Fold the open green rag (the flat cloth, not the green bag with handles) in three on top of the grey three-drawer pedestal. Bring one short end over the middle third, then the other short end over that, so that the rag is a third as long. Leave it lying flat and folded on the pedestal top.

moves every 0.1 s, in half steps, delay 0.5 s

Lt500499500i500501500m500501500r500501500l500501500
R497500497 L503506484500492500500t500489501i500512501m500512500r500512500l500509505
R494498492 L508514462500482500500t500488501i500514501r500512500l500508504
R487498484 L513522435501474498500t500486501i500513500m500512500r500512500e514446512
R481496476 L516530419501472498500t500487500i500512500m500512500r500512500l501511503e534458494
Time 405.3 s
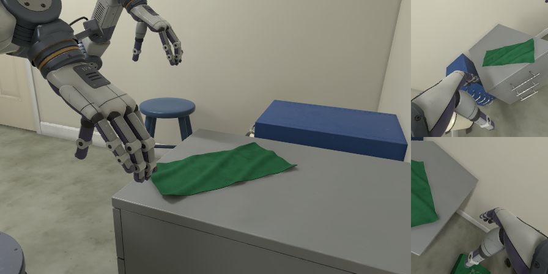C521 R471557362500600500593500462096t515488623i521606624m504606625r487607622l472604602e390523312 L468540483500600500407500538096t515512623i521394624m504394625r487393622l472396602e403547535

R475496471 L518536410498472499500t500488500i500512500m500512500r500512500l500513502e558496462
R468494463 L521540397498472499500t500488500i500512500m500512500r500512500l500512501e582540428
R462494455 L523546389498472499500t500489500i500511500m500512500r500512500l500508499e590552403
R454492446 L524548382500470500500t500491500i500505500m500507500r500506500l500506499e587534400
R451492443 L523548383500468500500t500498500i500504500m500505500r500505500l500503500e579510407
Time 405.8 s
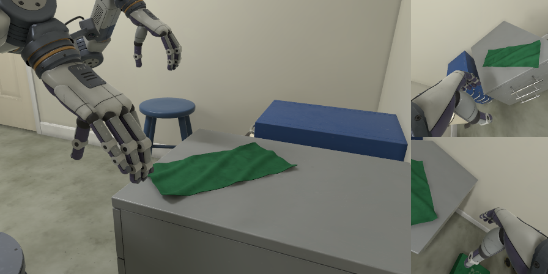C521 R469557360500600500593500462096t515488623i521606624m504606625r487607622l472604602e389523311 L470543475500600501404500527074t515498625i521410625m504407625r488407622l473407608e404543535

R453492444 L521548385501468498500t500498500m500503500r500503500l500503500e571500406
R456492450 L522552387501468498500t500498500i500503500m500502500r500503500l500501500e564502402
R462492455 L522556387500470497500t501489498i500506499m500503499e555514392
R467494462 L523560389500470497500t500496500i500502500m500502500e544526383
R478494473 L521564392498470499500t500501500i500498500m500501500e531534380
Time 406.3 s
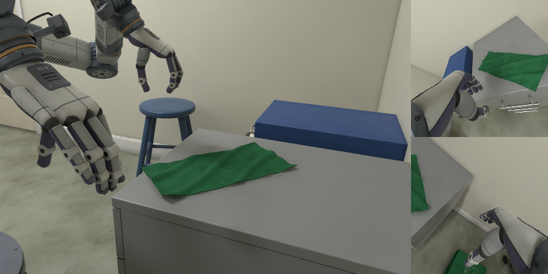C521 R461555350500600500593500462096t515488623i521606624m504606625r487607622l472604602e382523302 L475553450500600500400500503040t515481624i521426625m504425625r488424622l473424609e422547520

R486496483 L520566396500468500500e521532382
L517566415500468500500m500499500
R497500497 L513564432501470498500
L508554460500476497500
L505540478500482497500
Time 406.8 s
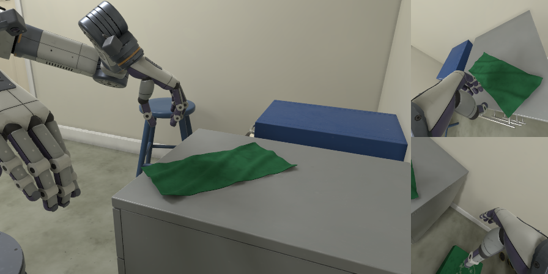C521 R451553339500600500593500462096t515488623i521606624m504606625r487607622l472604602e370523292 L481565424502600501403502477030t516475624i521431625m504429625r488427622l473425609e437549495

L502522494498490499500
hold
hold
L500500500500500500500
hold
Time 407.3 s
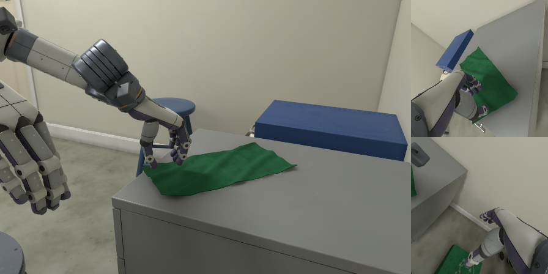C521 R450553338500600500593500462096t515488623i521606624m504606625r487607622l472604602e368523290 L484580407502600501411503455036t515478624i521428625m504428625r488427622l473425609e439556472

L500506500
L499514502500498500500
L500520503
L500522503
L500518500
L500514500
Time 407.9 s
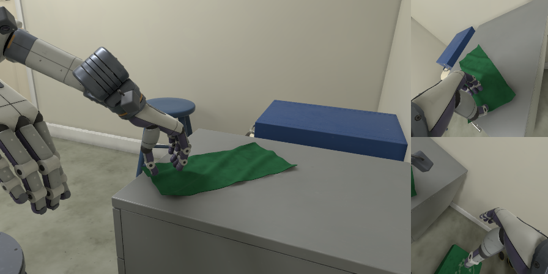C521 R450553338500600500593500462096t515488623i521606624m504606625r487607622l472604602e368523290 L484582406502600501412503452036t515478624i521428625m504428625r488427622l473425609e439558471

L500510500
L500510500
hold
L500510500502500501500
hold
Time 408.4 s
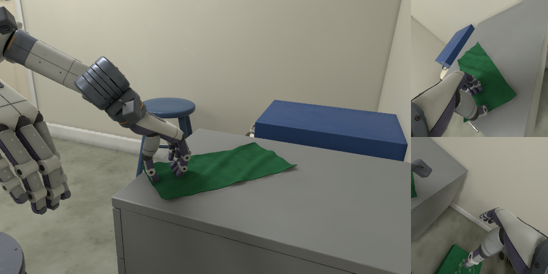C521 R450553338500600500593500462096t515488623i521606624m504606625r487607622l472604602e368523290 L484586407502600501412503452036t515478624i521428625m504428625r488427622l473425609e438559471

Lm500501500r500501500l500501500
Lt501497500i500502500r500506500l500506500
Lt501488498i500506499m500503499
Lt502480496i500510498m500505499
Lt502480495i500510498m500506499r500502500l500502500
Lt502487496i500508498m500506499r500503500l500503500
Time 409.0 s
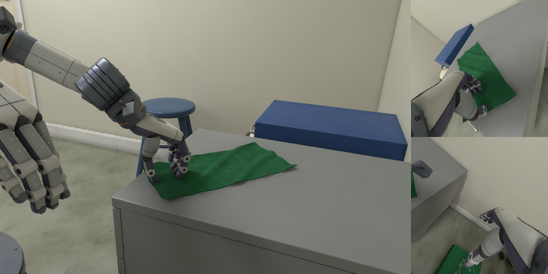C521 R450553338500600500593500462096t515488623i521606624m504606625r487607622l472604602e368523290 L484586406502600501412502452035t515478624i521428625m504428625r488427622l473425609e437560471

L499506502t501492498i500506499m500505500r500504500l500504500
L499508502t500498500i500503500r500504500l500504500
Lt499502502i500501501r500504500l500504500
L500508500t499505502i500500501r500504500l500504500
Lt499506503i500499501m500500501
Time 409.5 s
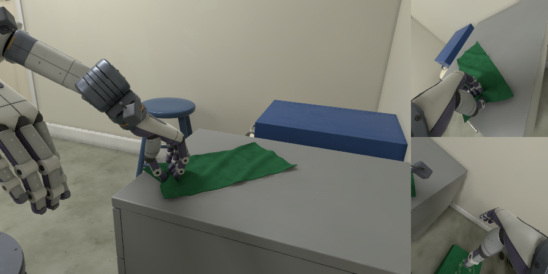C521 R450553338500600500593500462096t515488623i521606624m504606625r487607622l472604602e368523290 L484587407502600501412502452008t516459620i521438623m504434624r488433622l473431609e437560471

L500510500r500503500l500503500
Lt499504502m500500501
Lt500498499i500502500m500502500
Lt501491497i500505499m500504500r500501500l500501500
Lt501489495i500506498m500504499r500501500
L497508500t501490496i499506498m500503499r500502500l500501500
Lt501490496m500502499l500501500
Lm500502500l500501500
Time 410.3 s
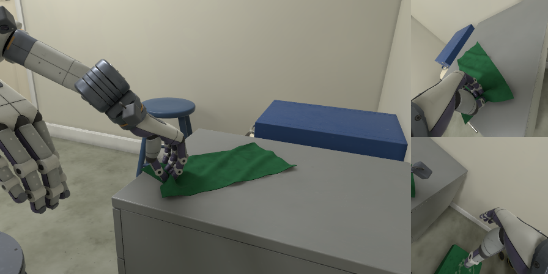C521 R450553338500600500593500462096t515488623i521606624m504606625r487607622l472604602e368523290 L484587407503600501413503452004t516459622i521442624m504439624r488442622l472440609e437560471

L500510500
Lt501490496i500507498r500501500l500501500
L499510502i500508498m500502500
Ll500501500
Lt501489496r500501500
Li500508498l500501500
L504496501499500504500m500502499r500502500l500501500
L513478506496500515500t502488495i500509497l500502500
L524458512489500525500m500503499
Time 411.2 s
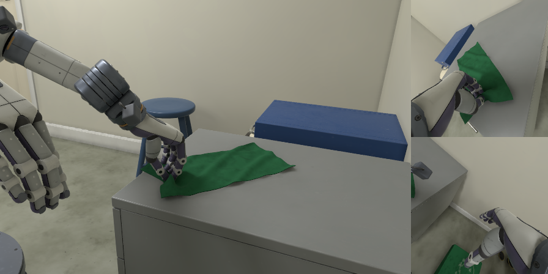C521 R450553338500600500593500462096t515488623i521606624m504606625r487607622l472604602e368523290 L484587407503600501412503452000t516456621i521443624m504444624r488444622l472442609e437560471

L536442520487500528500
L546442526485500527500
L555456531486500522500r500501500
L558472533486500522500
L563488534486500522500t501488495
L561504533488500524500
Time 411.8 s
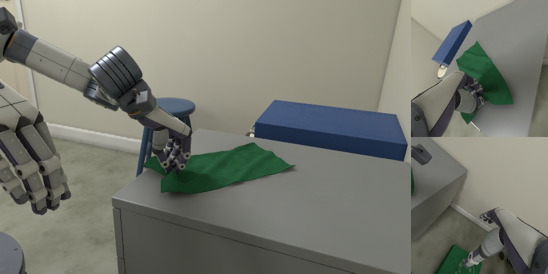C521 R450553338500600500593500462096t515488623i521606624m504606625r487607622l472604602e368523290 L488580408490599496413489452000t516456621i522443624m504445623r488446622l472445609e439556471

L558520531488500524500i499510497
L551534527488500521500
L540546524488500521500l501501500
L530548517489500519500t501487495m500503499
L516532509r500501500
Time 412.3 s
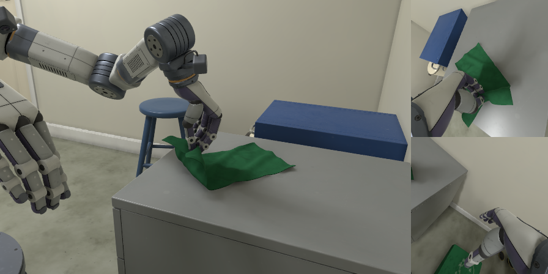C521 R450553338500600500593500462096t515488623i521606624m504606625r487607622l472604602e368523290 L499574415473595486417469454000t516456621i522443624m504445624r488447622l472445609e442550471

L506514502496498505500i499510496
Lt502486494i499511496l500501500
hold
hold
L500500500501502498500
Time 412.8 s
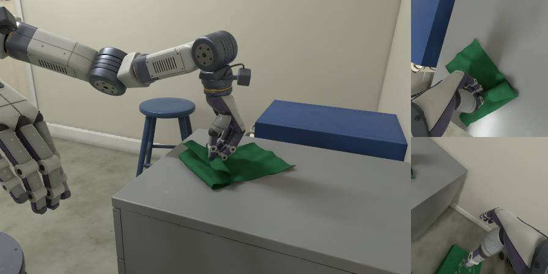C521 R450553338500600500593500462096t515488623i521606624m504606625r487607622l472604602e368523290 L509582420456587477424450458000t516456622i522443625m504446624r488447622l473446609e444546467

L496496499
L496496499501502498500t501491496i499508497m500501500r500498500l499498500
Lt500504500i499498499m500493501r500492500l499493501
Lt499519502i499488500m500487501r500481501l499484501
Lt499523503i500485501m500487501r500485500l501483500
Li500487501m500488501r500492499l501487499
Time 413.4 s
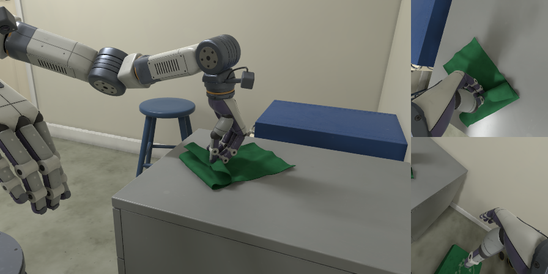C521 R450553338500600500593500462096t515488623i521606624m504606625r487607622l472604602e368523290 L509583420456586476425450458000t516456622i522443625m504446624r488448622l473447609e444546467

Li500494500r500495499l501493499
Li500499500r500496500
hold
hold
hold
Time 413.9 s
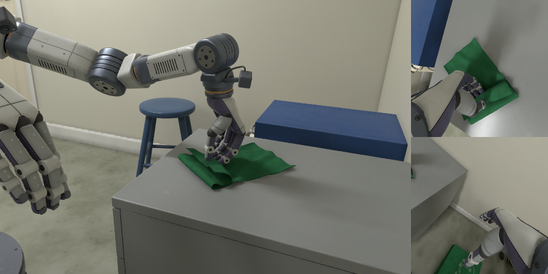C521 R450553338500600500593500462096t515488623i521606624m504606625r487607622l472604602e368523290 L508583420456587477424450458021t515470624i521433625m504434625r488433622l472432610e443547467

L500498500
hold
L498494499501500496500
L497492497505500491500
L495484496510500482500
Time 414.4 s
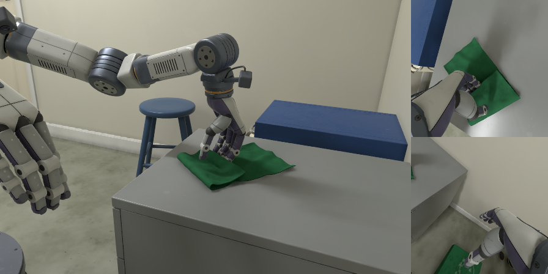C521 R450553338500600500593500462096t515488623i521606624m504606625r487607622l472604602e368523290 L508583420456587477424450458036t515479625i521428626m504427626r488428622l473425609e443547467

L495474496515500473500
L493464496518500466500e498500527
L494456498520500464500
L512456507517500467500
L537458518512500476500
L564472536509500484500
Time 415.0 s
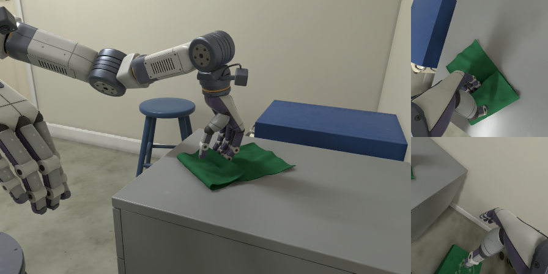C521 R450553338500600500593500462096t515488623i521606624m504606625r487607622l472604602e368523290 L508581420463591480420458457036t515479625i521428626m504427626r488428622l473425609e443548469

L583484544507500488500
L595504551507500488500
L597520550506500487500
L585536545507500485500
L567548538507500485500
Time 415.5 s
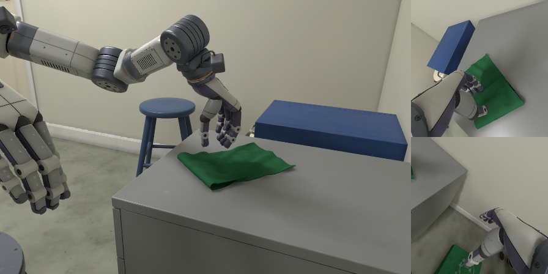C521 R450553338500600500593500462096t515488623i521606624m504606625r487607622l472604602e368523290 L511572421485599492413484453036t515479625i521428626m504427626r488428622l473425609e443546473

L546548526506500487500
L528544516503500490500
L513530506502500494500
hold
L500504500501500498500
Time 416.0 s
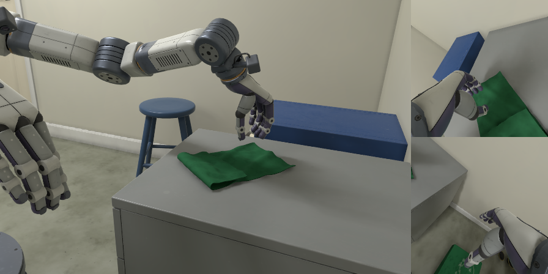C521 R450553338500600500593500462096t515488623i521606624m504606625r487607622l472604602e368523290 L532573433495600498412495452036t515479625i521428626m504427626r488427622l473425609e445540470

hold
hold
L502504501
L506514502
L509524505498500499500
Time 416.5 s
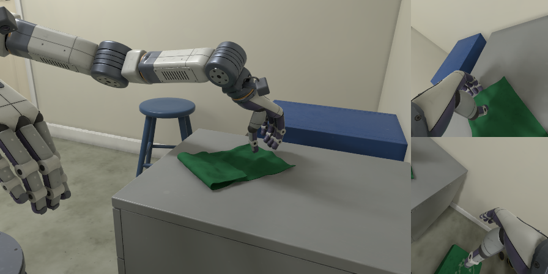C521 R450553338500600500593500462096t515488623i521606624m504606625r487607622l472604602e368523290 L539582437502600502412502452036t515479625i521428626m504427626r488427622l473425609e445542468

L507526504
L504522501
L501514498
L498512499
Lt501500500
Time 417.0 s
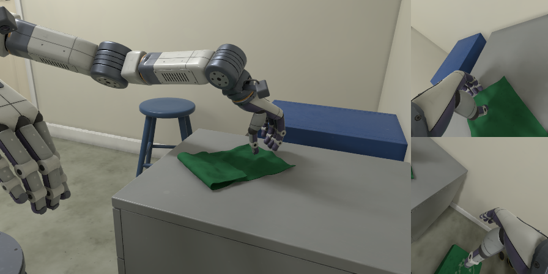C521 R450553338500600500593500462096t515488623i521606624m504606625r487607622l472604602e368523290 L540584437502600502412503452036t515479625i521428626m504427626r488427622l473425609e445543467

Lt502497500i500502500m500501500r500506500l500506500
Lt502492499i500505499m500503499
L502510501t502485497i500508498m500504498l500505500
L502510501t502482496i500508498m500505499r500503500l500503500
Lt502485496i500507498m500504499
L500508500t501489497i500506499m500505500r500503500l500502500
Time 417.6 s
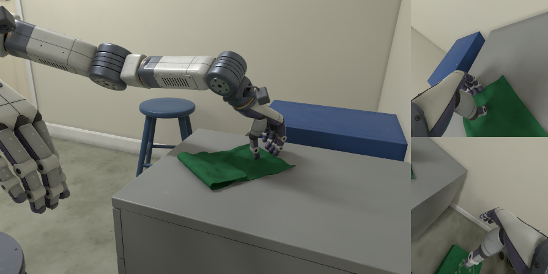C521 R450553338500600500593500462096t515488623i521606624m504606625r487607622l472604602e368523290 L540586437503600501412503452035t514478624i521428626m504427626r488427622l473425609e444544467

Li500505499m500504500r500503500l500503500
L499508502t500498500i500503500r500503500l500503500
Lt500503502i500500501r500503500l500504500
L499510502t499505502i500499501m500500501r500503500
Lt499506502i500498501r500503500l500503500
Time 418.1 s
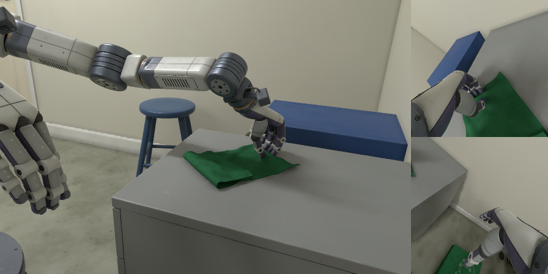C521 R450553338500600500593500462096t515488623i521606624m504606625r487607622l472604602e368523290 L540587437503600501412503452010t516461621i521438623m504433624r488434622l472432609e444544467

Lt499506502m500500501
Li500497501
Li500498501
Lt500500501i500500501m500500501r500501500
Lt501493498i500504499m500502500
Lt502487495i500507498m500504499l500501500
Lt501487495i500507498m500505499r500502500l500502500
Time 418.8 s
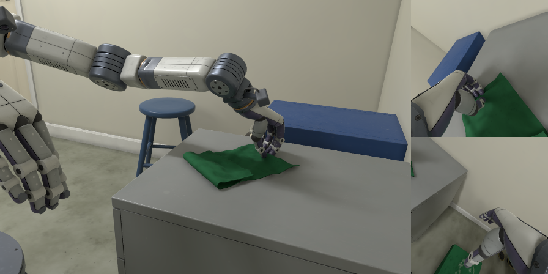C521 R450553338500600500593500462096t515488623i521606624m504606625r487607622l472604602e368523290 L540587437504600501412504452006t516461622i521441623m504438624r488440622l472439609e444544467

hold
L498512499i499506498
Lt501490496i499507498m500502500r500501500l500502500
Lr500501500
Lt501489496i500508498
Lm500502500r500501500
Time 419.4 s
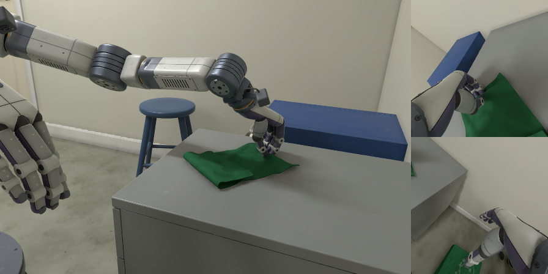C521 R450553338500600500593500462096t515488623i521606624m504606625r487607622l472604602e368523290 L540587437504600501412504452000t516456621i521443623m504442623r488442622l472440609e444544467

Lr500502500l501501500
Lt501488495i499509497m501503499
Ll500502500
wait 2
L490480494504500498500
L475458487508500494500
L458440478512500486500r500501500
L444440474511500481500t502487495i500510497
L435450466511500478500
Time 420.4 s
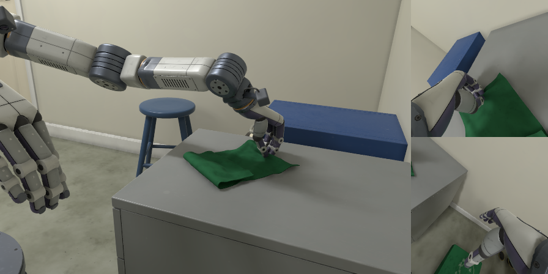C521 R450553338500600500593500462096t515488623i521606624m504606625r487607622l472604602e368523290 L540587437504600501412504452000t516456622i520443624m505444624r488446622l472445609e444544467

L427466462511500478500
L424484457514500478500i499511496m500503499r500501500l500501500
L424500460514500478500t501487494
L429516461514500478500e488526505
L436530467512500479500t502486494e487526502
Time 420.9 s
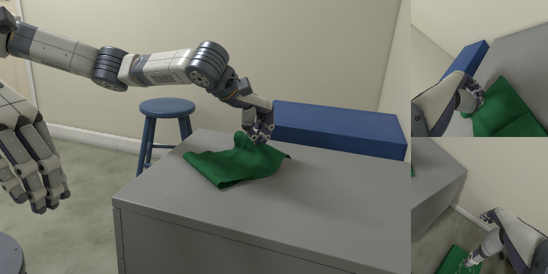C521 R450553338500600500593500462096t515488623i521606624m504606625r487607622l472604602e368523290 L533576433514599508413516453000t516456622i521443625m505444624r488447622l472445609e443546472

L448542472512500479500
L461546478511500478500
L478534486507500485500
L491514495
hold
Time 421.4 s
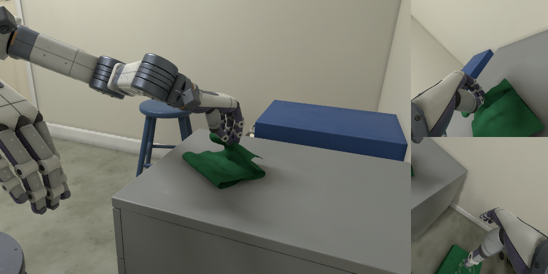C521 R450553338500600500593500462096t515488623i521606624m504606625r487607622l472604602e368523290 L516574424532593518418537456000t516456622i521443625m505445624r488448622l472446609e440552477

hold
hold
hold
L492500494501496498500
L483498486501492498500
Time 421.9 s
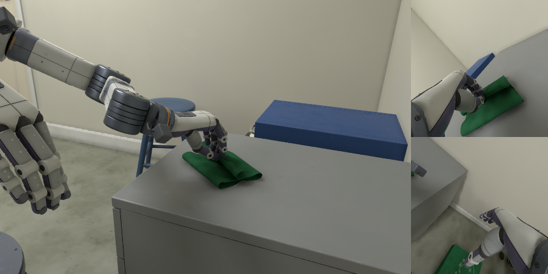C521 R450553338500600500593500462096t515488623i521606624m504606625r487607622l472604602e368523290 L510581421543587524423549459000t516456622i521443625m505445624r488448622l472446609e438558476

L479498482501494498500
L482498485t502487494
L489500491t501495497i500505498m500498500r500495500l500495501
Lt500511501i500493500m499490501r500486500l499491501
L498500499t499521502i500486500m499486501r500482500l500483500
Lt500523503i500484501m500486502r500489500l501488500
Lt500514502i500490501m500492501r500492500l501492499
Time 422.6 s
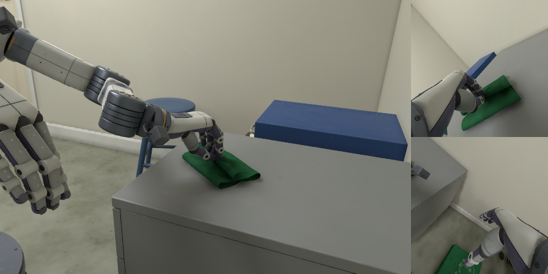C521 R450553338500600500593500462096t515488623i521606624m504606625r487607622l472604602e368523290 L507581419543587526425550456000t516456622i521443625m505445624r488448622l472446609e438558473

Ll501495499
Lt500501500
Ll500497500
hold
hold
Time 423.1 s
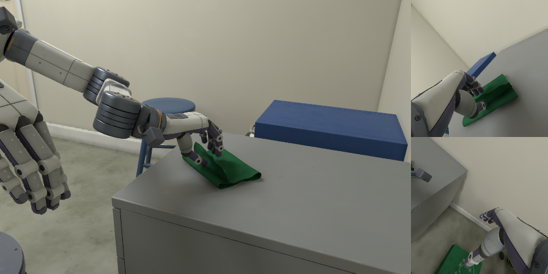C521 R450553338500600500593500462096t515488623i521606624m504606625r487607622l472604602e368523290 L506581418543587526425550456027t515473624i521431625m504431625r488431622l472431610e438559472

L500498500
L498496499
L497494497
L493492496t500506500i500495500m500494500r500494500l500495500
L487490494499508504500t500512500i500489500m500488500r500488500l500488500
L479486490495516509500
L468476489494520513500
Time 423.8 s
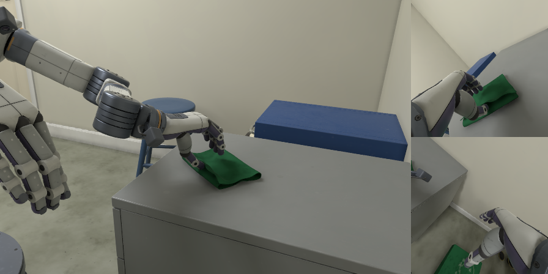C521 R450553338500600500593500462096t515488623i521606624m504606625r487607622l472604602e368523290 L506581418543587526425550456036t515478624i521427626m504428626r488427622l472425609e438559473

L455466485494520513500e505486525
L441450489497520513500
L433436499497520513500
L432424513494522513500
R500500500 L438422524494522513500
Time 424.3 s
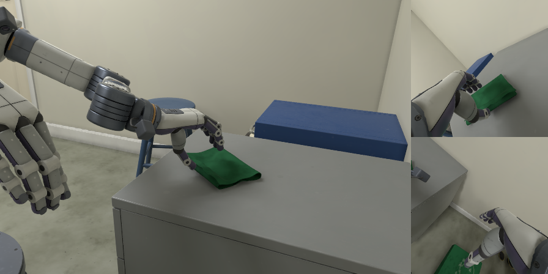C521 R450553338500600500593500462096t515488623i521606624m504606625r487607622l472604602e368523290 L503578416541589522421546460057t515489624i521417626m504417626r487416622l472413609e438558474

L451430530495518512500
L464446527498512509500
L482468519498506506500
L492486509
hold
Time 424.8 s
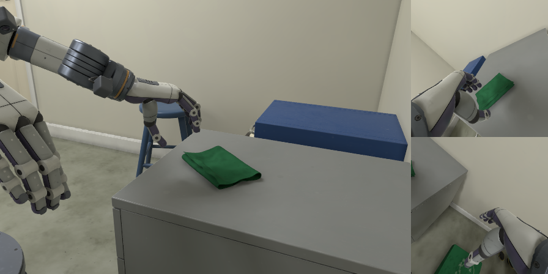C521 R450553338500600500593500462096t515488623i521606624m504606625r487607622l472604602e368523290 L488565415534593511411536473059t515490624i521416626m504416626r487416622l472413609e439555481

hold
hold
hold
hold
hold
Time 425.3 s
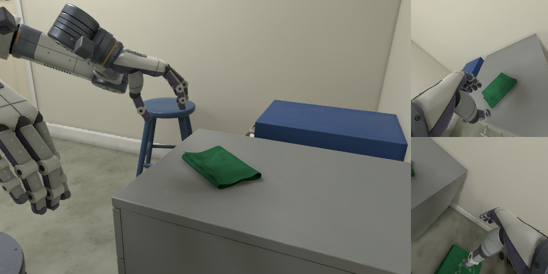C521 R450553338500600500593500462096t515488623i521606624m504606625r487607622l472604602e368523290 L482556420530595507407531479059t515490624i521416626m504416626r487416622l472413609e439551487

hold
hold
hold
hold
hold
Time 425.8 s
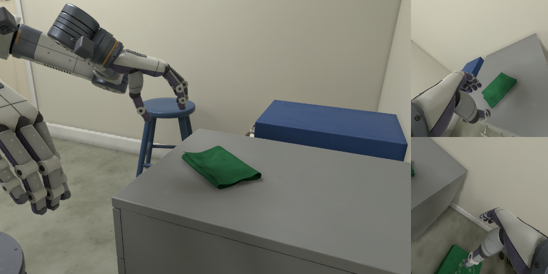C521 R450553338500600500593500462096t515488623i521606624m504606625r487607622l472604602e368523290 L482556420530595507407531479059t515490624i521416626m504416626r487416622l472413609e439551487

hold
hold
hold
hold
hold
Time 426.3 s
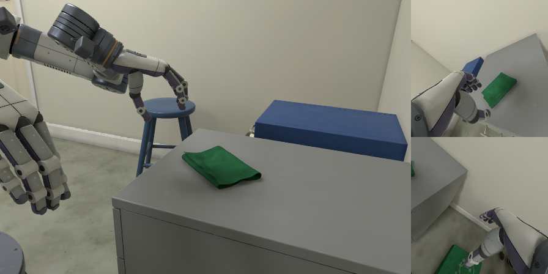C521 R450553338500600500593500462096t515488623i521606624m504606625r487607622l472604602e368523290 L482556420530595507407531479059t515490624i521416626m504416626r487416622l472413609e439551487

done
